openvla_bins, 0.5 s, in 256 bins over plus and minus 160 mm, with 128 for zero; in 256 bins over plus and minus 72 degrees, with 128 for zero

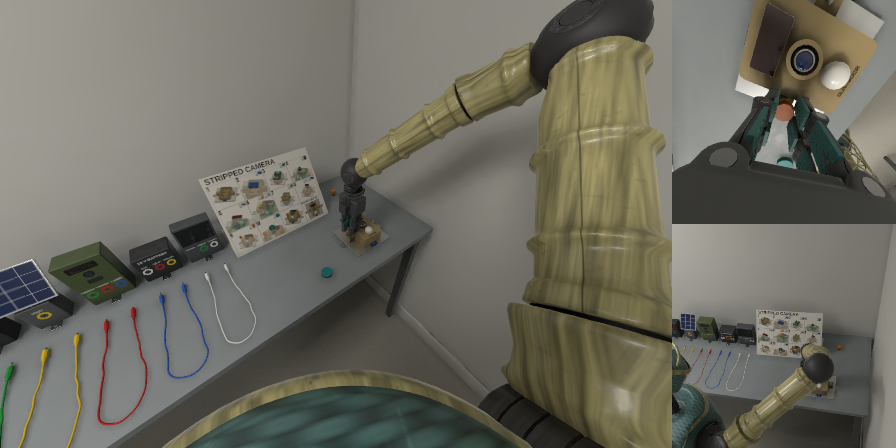R 55 13 842, -1 74 67, 68 49 -54, 22. Base. Head -14 42. Camera 652, 0 -74 -67

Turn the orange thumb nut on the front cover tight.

128 128 128 128 207 199 32 128 128 128 128 128
